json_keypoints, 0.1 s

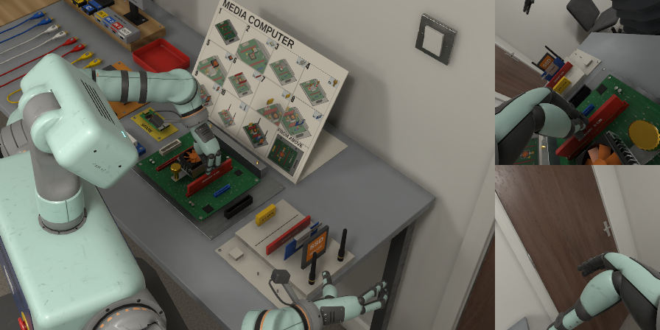R 437 -180 257, 72 60 -34, 67 -74 11, 81, tips 13 -10 103, 18 89 104, 3 90 105. L 415 348 60, 0 -1 -100, -25 97 -1, 0, tips 12 -42 102, 18 -45 106, 4 -32 99. Base. Camera -85 -733 1306, 34 61 -72, 88 -48 1
{"right": {"points": [350.8, -252.2, 298.1, 403.8, -142.9, 251.4, 470.9, -216.9, 262.8], "thumb": [12.6, -10.3, 103.3], "index": [17.8, 89.0, 104.3], "middle": [3.4, 89.6, 105.3]}, "left": {"points": [415.2, 349.9, 180.4, 412.7, 358.0, 60.3, 417.8, 338.6, 60.5], "thumb": [12.1, -42.3, 102.3], "index": [18.2, -44.8, 106.3], "middle": [4.2, -32.1, 99.4]}, "base": [0.0, 0.0, 0.000]}

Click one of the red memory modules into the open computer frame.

{"right": {"points": [353.3, -249.3, 298.1, 406.2, -140.1, 251.1, 473.4, -214.1, 262.5]}, "left": {"points": [415.4, 349.1, 178.6, 412.7, 358.6, 58.6, 417.5, 339.2, 58.6], "thumb": [15.6, -59.8, 91.8], "index": [15.7, -26.3, 96.8], "middle": [4.2, -36.1, 101.4]}}
